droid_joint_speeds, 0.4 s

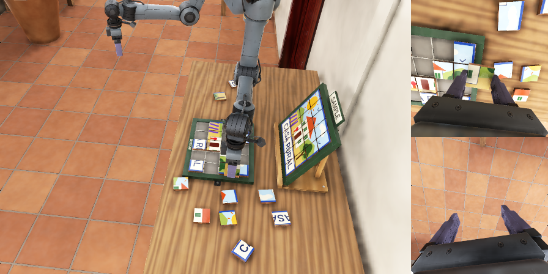R joints 19 1 6 81 -4 -101 -3, 540 -293 942, 0 0 -100, 0 100 0, 94. L joints 1 -4 68 106 -11 -103 -80, 201 581 923, -1 0 -100, 39 92 0, 54. Torso joints 582. Base. Camera 519 1326 1873, -19 -68 -71, -97 24 3

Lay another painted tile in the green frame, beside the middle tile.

[0.00, 0.00, 0.00, 0.00, 0.00, 0.00, 0.00, 0.00, -0.36, -0.34, -0.62, 0.31, 0.20, 0.16, 0.48, 0.53, -0.001, 0.000, 0.000, 0.000]
